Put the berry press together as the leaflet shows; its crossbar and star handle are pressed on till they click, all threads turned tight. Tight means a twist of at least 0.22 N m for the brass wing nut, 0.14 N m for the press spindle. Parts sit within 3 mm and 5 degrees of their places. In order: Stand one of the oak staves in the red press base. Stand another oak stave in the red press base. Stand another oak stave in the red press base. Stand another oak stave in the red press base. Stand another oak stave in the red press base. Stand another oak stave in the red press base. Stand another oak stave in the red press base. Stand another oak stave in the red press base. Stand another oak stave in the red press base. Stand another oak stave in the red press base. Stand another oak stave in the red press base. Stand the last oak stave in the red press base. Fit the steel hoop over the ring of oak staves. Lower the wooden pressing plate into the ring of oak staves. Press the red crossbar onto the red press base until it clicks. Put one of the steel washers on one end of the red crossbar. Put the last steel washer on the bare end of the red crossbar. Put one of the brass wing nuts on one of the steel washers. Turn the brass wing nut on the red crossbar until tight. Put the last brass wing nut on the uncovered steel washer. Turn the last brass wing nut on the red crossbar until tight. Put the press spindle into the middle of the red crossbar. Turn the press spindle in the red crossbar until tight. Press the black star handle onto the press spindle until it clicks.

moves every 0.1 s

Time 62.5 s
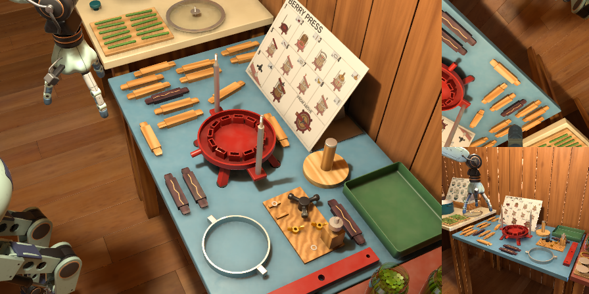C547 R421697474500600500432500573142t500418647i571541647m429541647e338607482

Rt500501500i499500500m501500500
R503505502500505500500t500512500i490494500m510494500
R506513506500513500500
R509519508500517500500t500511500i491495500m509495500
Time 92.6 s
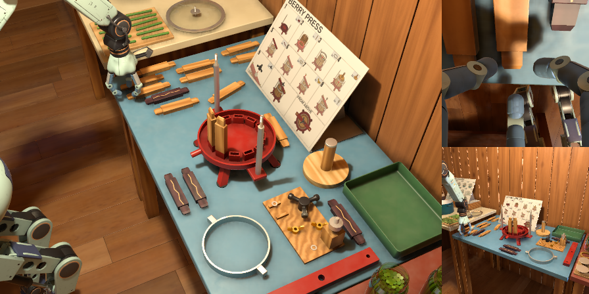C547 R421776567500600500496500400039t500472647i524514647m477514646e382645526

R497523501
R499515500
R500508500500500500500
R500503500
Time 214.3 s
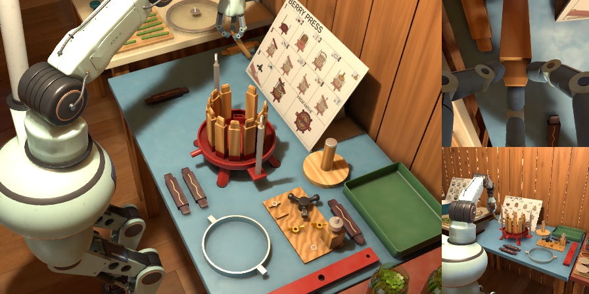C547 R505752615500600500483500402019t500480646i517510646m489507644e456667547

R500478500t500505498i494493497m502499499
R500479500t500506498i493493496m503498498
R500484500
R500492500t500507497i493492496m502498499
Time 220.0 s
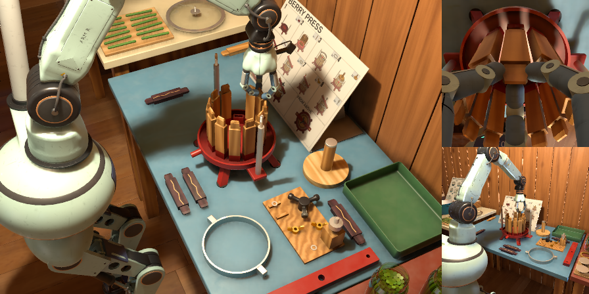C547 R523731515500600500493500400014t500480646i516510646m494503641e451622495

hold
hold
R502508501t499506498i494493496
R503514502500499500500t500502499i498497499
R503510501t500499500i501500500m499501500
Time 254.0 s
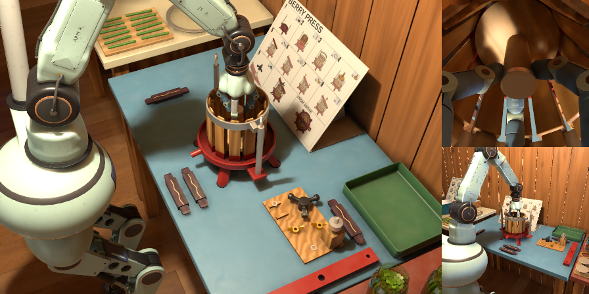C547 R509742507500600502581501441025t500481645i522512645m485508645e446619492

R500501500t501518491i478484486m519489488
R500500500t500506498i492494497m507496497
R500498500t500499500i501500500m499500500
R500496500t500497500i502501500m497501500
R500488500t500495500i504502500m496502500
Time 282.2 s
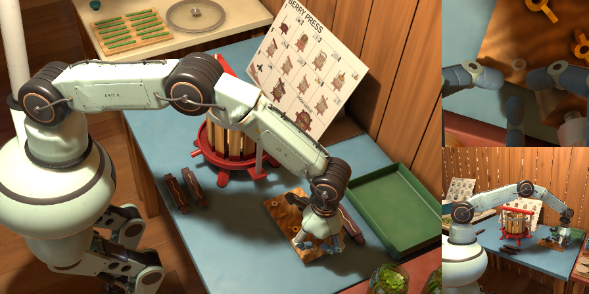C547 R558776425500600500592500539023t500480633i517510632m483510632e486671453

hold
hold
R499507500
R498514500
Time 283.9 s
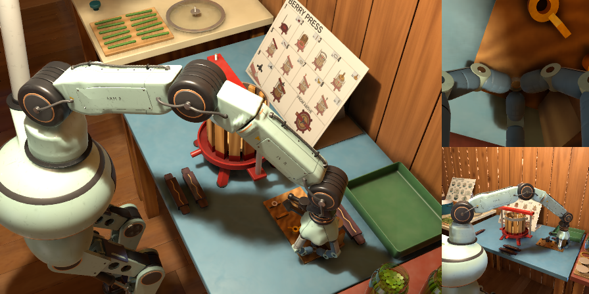C547 R557784425500600500592500539011t500487633i512507633m488507633e488675452

Rt500504500i496497500m504497500
Rt500501499i499499499m502499499
Rt500503497i496497496m504498496
Ri495497496m505497496
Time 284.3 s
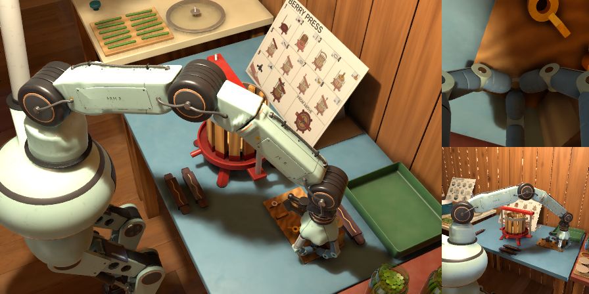C547 R557784425500600500592500539010t500487633i511507633m489506633e488675452

R499500500
R499496500
R500491500
R500488500
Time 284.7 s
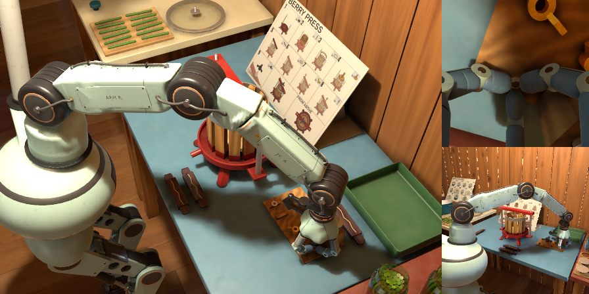C547 R557782425500600500592500539010t500487632i511507633m489506633e487674453

R500485500
R500483500
R500486500
hold
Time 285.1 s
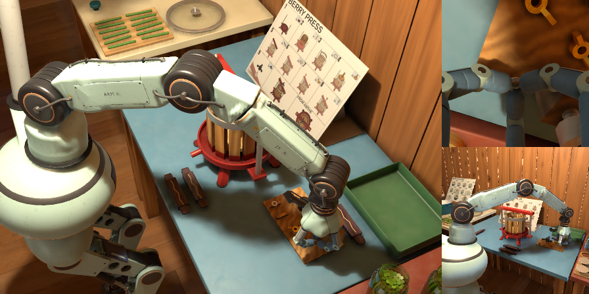C547 R557775425500600500592500539010t500487633i511507633m489506633e486669453

hold
hold
hold
R495487509
R489473518
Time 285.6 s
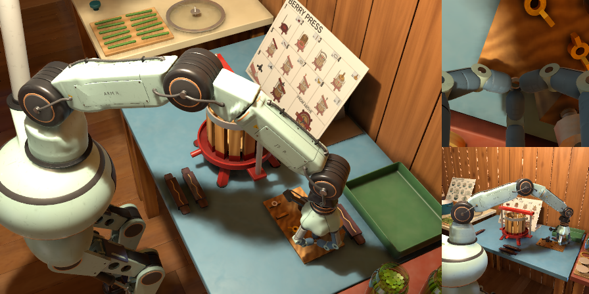C547 R556773426500600500592500539010t500487633i511507633m489506633e485667454

R485464525
R483462530
R483461532
R483460532
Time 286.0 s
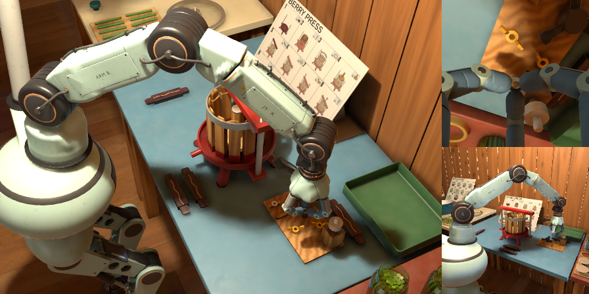C547 R550759437501600500592499539010t500487633i511507633m489506633e477648463

R483461531
R482460531
R482460532
R483460532
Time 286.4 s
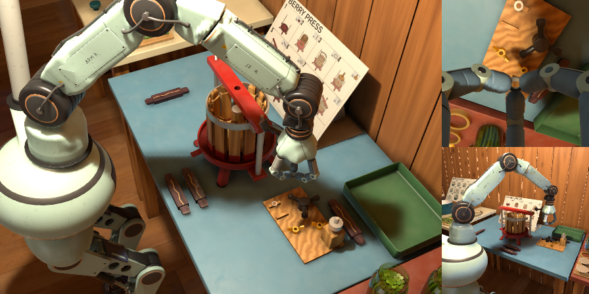C547 R542741451501600500592499539010t500487633i511507633m489506633e467633471

R483461532
R482461532
R482463533
R481466535
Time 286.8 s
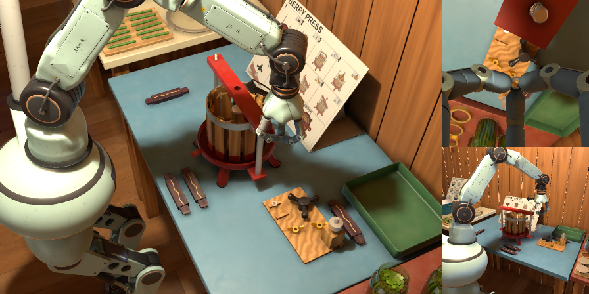C547 R534722467501600500592499539010t500487633i511507633m489506633e454623479

R479473539
R477482542
R475490545
R475496546
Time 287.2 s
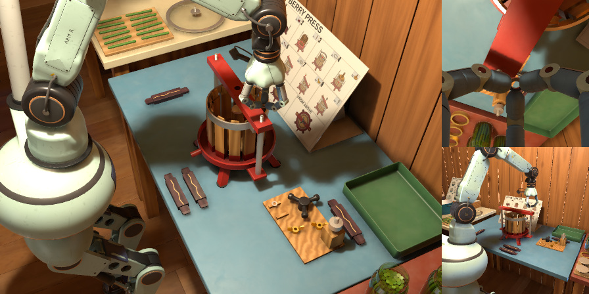C547 R523713485501600499592500539010t500487632i511507633m489506633e442616485

R475498547
R475499548
R474499547
R474498547
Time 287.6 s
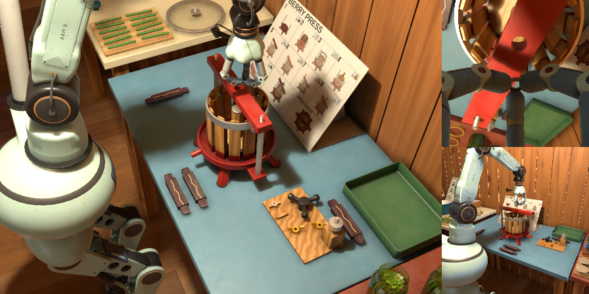C547 R512712506501600499592500539010t500487632i511507633m489506633e434613489

R475498546
R475499546
R475499546
R476499545
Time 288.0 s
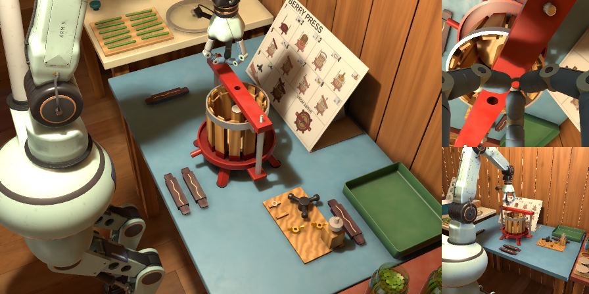C547 R501712526501600499592500539010t500487632i511507633m489506633e429611492

R481502536
R487504526
R494504513
R498501504
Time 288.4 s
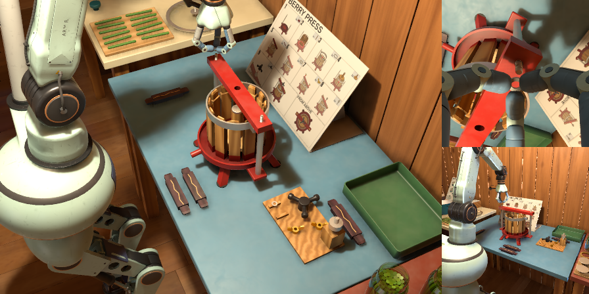C547 R494713538500600499592500539010t500487632i511507633m489506633e428612494

hold
R500500500
hold
hold
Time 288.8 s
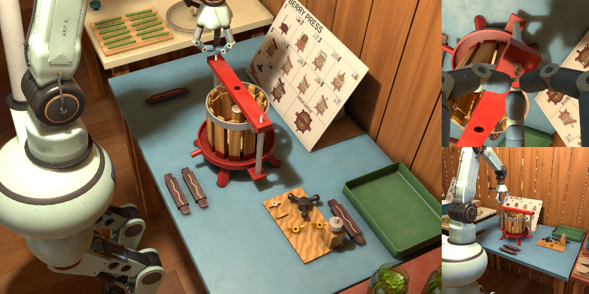C547 R494713538500600500592500539010t500487632i511507633m489506633e428612494

R501506501
R501511503
R501511502
R501507500
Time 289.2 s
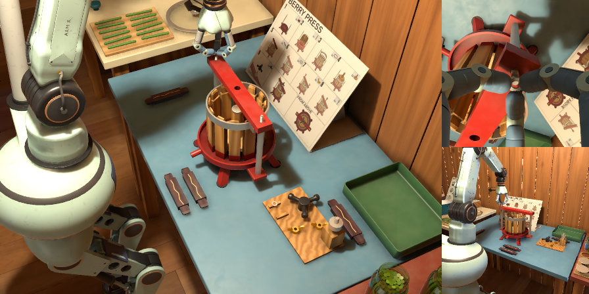C547 R495717539500600500592500539010t500487632i511507633m489506633e430612495

R501504499
R501503499
R502503499
hold
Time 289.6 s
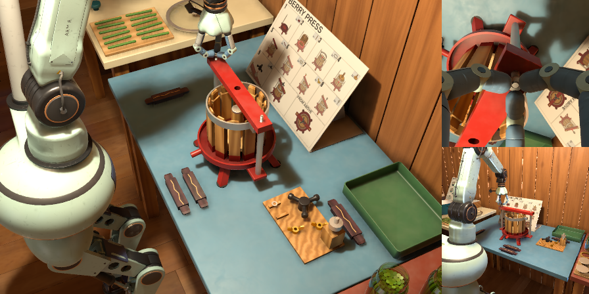C547 R495718538500600500592500539010t500487632i511506633m489506633e431613496

R501501499
R501502500
R501502500
R500502500t500503499i494498496
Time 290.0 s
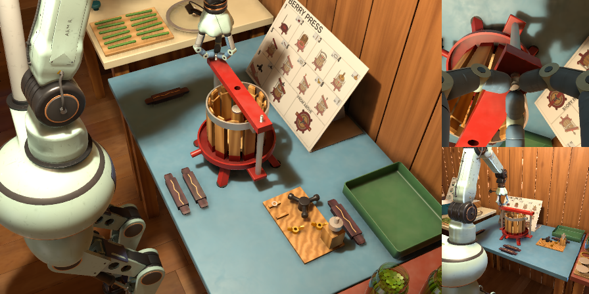C547 R495718538500600500592500539010t500487632i511506633m489506633e431613496

hold
hold
hold
R501503500
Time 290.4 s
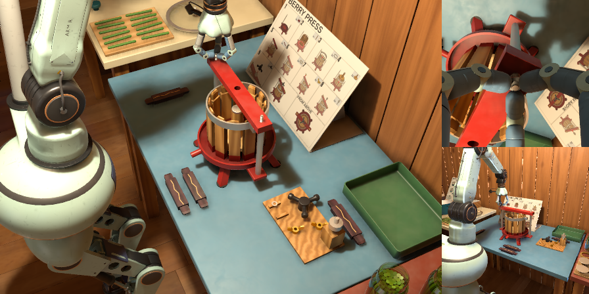C547 R495719538500600500592500539010t500487633i511506633m489506633e431613496

R501507500
R501508500
R500507500
hold
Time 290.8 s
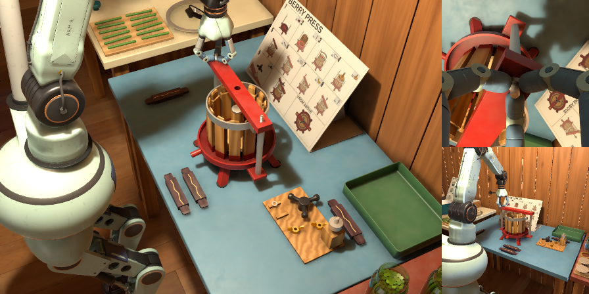C547 R495721538500600500592500539010t500487633i511506633m489506633e432613496

R500503500
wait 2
Rt500501499i497499498m502499498
Rt500500501i499500500m501500500
Rt500498500i502501500m498501500
Rt500495500i504502500m496502500
Rt500492500i507504500m493504500
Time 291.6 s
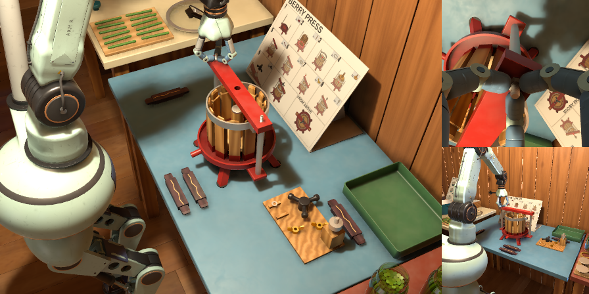C547 R495722538500600500592500539011t500486632i512507632m489506632e432614497

Rt500491501i507504501m492505501
Ri507504501m493505501
Rt500495502i505503502m494504502
R500501500t500496502i504503502
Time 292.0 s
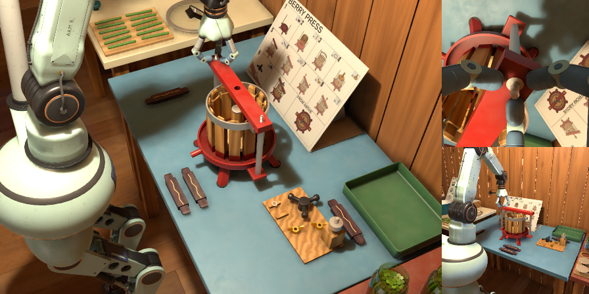C547 R495722538500600500592500539026t500479631i518510632m482510632e432614497

R500500500
R500498499t500502500i499500500m501500500
R499494500t500507498i493496497m507496497
R499488500t500512494i487492492m513493492
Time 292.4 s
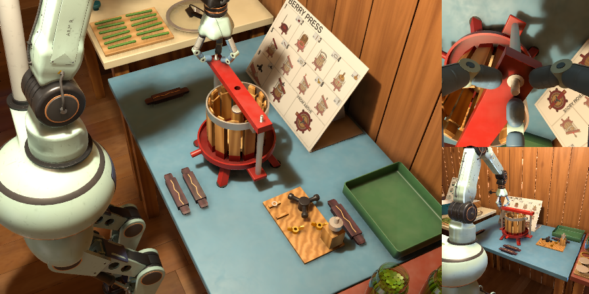C547 R495720538500600500592500539026t500480632i518511632m482511632e432613496

R500482500t500512494i485491490m515491490
R500484500t500496502i503502502m497502502
R500493500m492504506
hold
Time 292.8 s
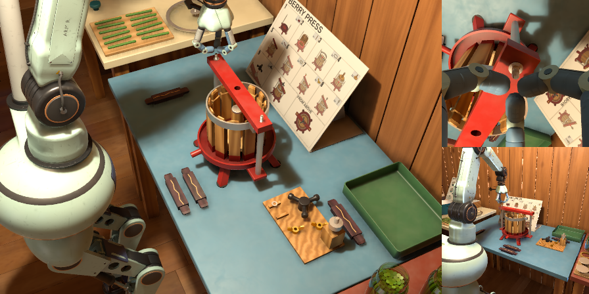C547 R495714538500600500592500539015t500483631i512507630m487507630e430612495

Ri505503503
hold
R507497493500506500500t500503499i499499499m502499499
R519492481500516500500t500506498i494496497m506497497
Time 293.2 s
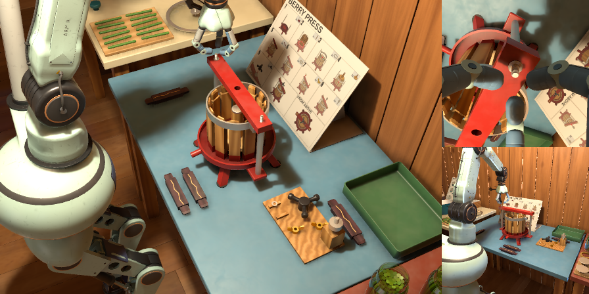C547 R496714537500600500593500536023t500480632i517510632m483510632e430612495

R529492470500526500500t500503499i497498499m503498499
R534497462500532500500t500506498i492496496m508496496
R535501458500535500500t500498501i502501502m498501502
R534502456500536500500
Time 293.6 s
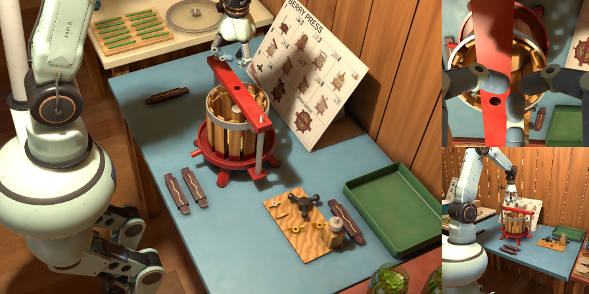C547 R508712524500600500600500498011t500486631i511507630m489507630e435614493

R532503453499536500500t500497502
R528503452499536499500
R525502451499536499500
R523502449499537499500
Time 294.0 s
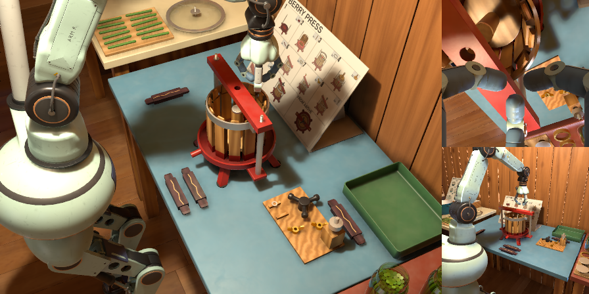C547 R522713503500600501584501445019t500483632i515508632m485508632e443617489

R520502449500536500500
R517502448500536500500
R514505447499535500500
R511510448499534499500
